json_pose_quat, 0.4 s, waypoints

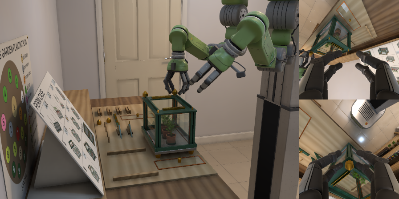R 464 16 216, 3 4 -100, -71 71 1, 36, tips 18 -26 146, 18 26 147, -18 24 147, -18 -24 147. L 499 352 324, 49 -41 -77, 64 77 0, 34, tips 18 25 146, 18 -25 147, -18 -25 147, -18 25 147. Base. Camera 895 1278 550, -22 -94 -27, -97 23 -1
{"right": {"position": [0.464, 0.016, 0.216], "rotation": [0.023, -0.381, 0.924, 0.013], "gripper": 0.036, "thumb": [0.018, -0.026, 0.146], "index": [0.018, 0.026, 0.147], "middle": [-0.018, 0.024, 0.147], "ring": [-0.018, -0.024, 0.147]}, "left": {"position": [0.499, 0.352, 0.324], "rotation": [0.321, 0.321, 0.883, -0.117], "gripper": 0.034, "thumb": [0.018, 0.025, 0.146], "index": [0.018, -0.025, 0.147], "middle": [-0.018, -0.025, 0.147], "ring": [-0.018, 0.025, 0.147]}, "base": [0.000, 0.000, 0.000]}

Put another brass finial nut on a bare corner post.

{"right": {"position": [0.474, -0.009, 0.247], "rotation": [0.035, -0.381, 0.924, 0.017], "gripper": 0.034, "thumb": [0.018, -0.025, 0.146], "index": [0.018, 0.025, 0.147], "ring": [-0.018, -0.025, 0.147]}, "left": {"rotation": [0.320, 0.321, 0.884, -0.117], "gripper": 0.035, "index": [0.018, -0.026, 0.146], "middle": [-0.018, -0.026, 0.146], "ring": [-0.018, 0.025, 0.146]}}
